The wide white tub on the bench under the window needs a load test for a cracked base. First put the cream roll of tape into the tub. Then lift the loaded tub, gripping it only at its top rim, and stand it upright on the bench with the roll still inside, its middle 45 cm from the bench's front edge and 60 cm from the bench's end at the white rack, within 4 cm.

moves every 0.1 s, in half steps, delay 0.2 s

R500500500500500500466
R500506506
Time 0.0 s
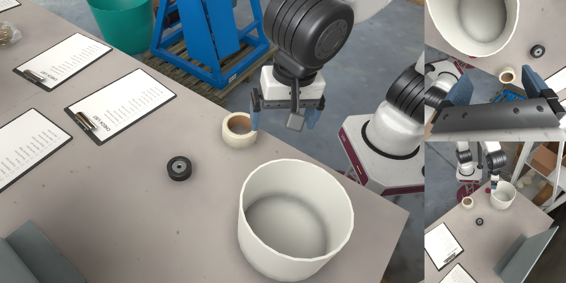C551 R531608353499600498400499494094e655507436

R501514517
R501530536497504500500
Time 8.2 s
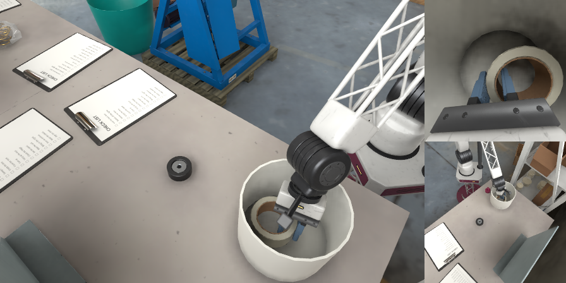C551 R541671323483591463409500542024e635518416

hold
R500504500
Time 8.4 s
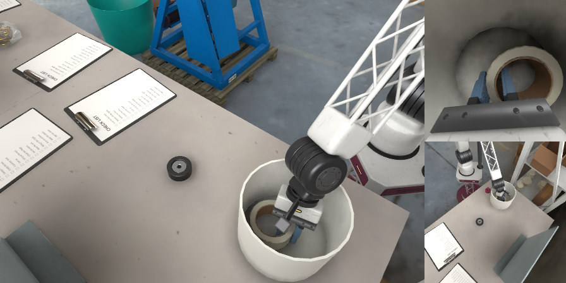C551 R541674323483591463409500542024e634519414

hold
hold
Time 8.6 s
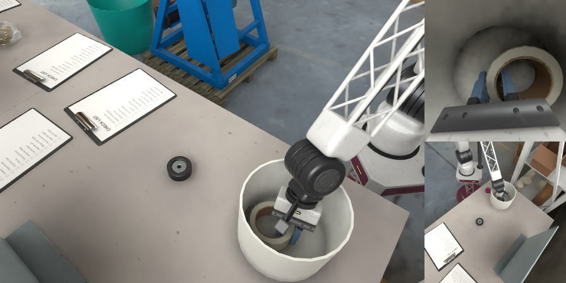C551 R541675323483591463409500542038e633519414

hold
hold
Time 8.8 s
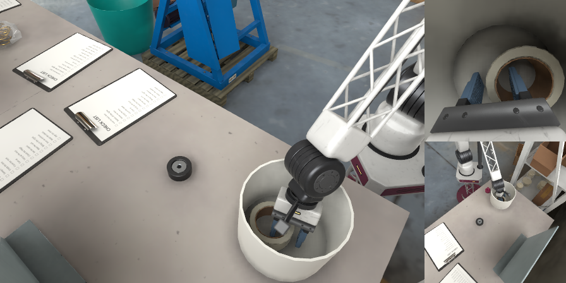C551 R541676323483591463409500542050e633519414

hold
R500484500
R500466500
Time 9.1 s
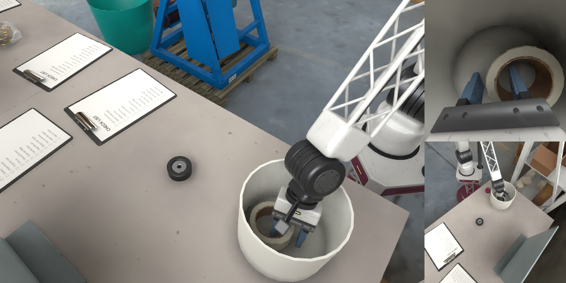C551 R541676323483591463409500542050e633519414

R500438500
R500414500
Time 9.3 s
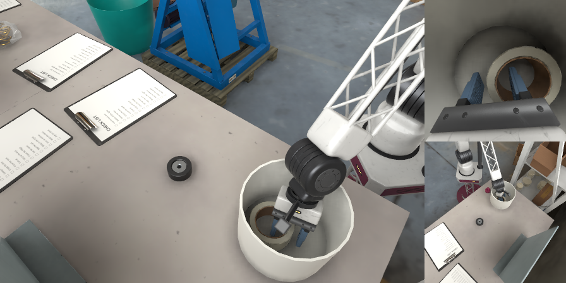C551 R541672323483591463409500542050e635518416

R500398500498502501500
R497392500494504505500
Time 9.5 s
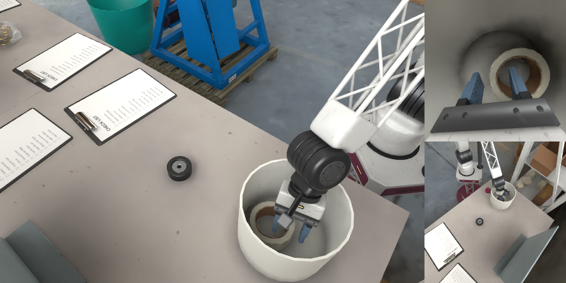C551 R541663323483591463409500542050e639515419

R490394506488508508500
R475400516482510510500
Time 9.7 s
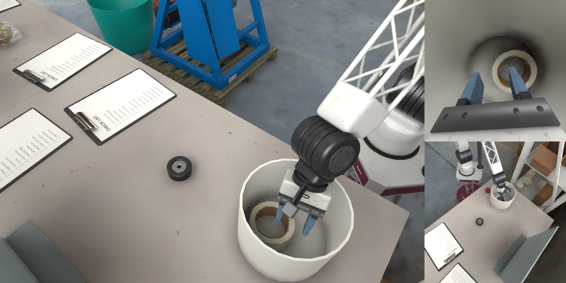C551 R541652323481590461410499543050e645512424

R453420535479510510500
R437442549479510510500
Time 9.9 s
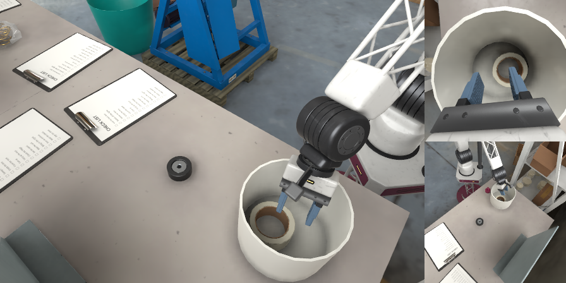C551 R539641325476587456411499546050e651511430

R435470553484510509500
R442490547488508508500
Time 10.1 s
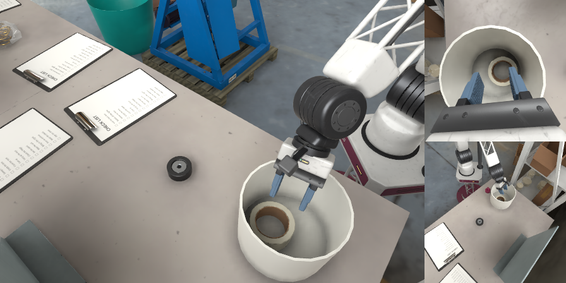C551 R532634330472582451413500550050e653510433

R458500534
R474500522
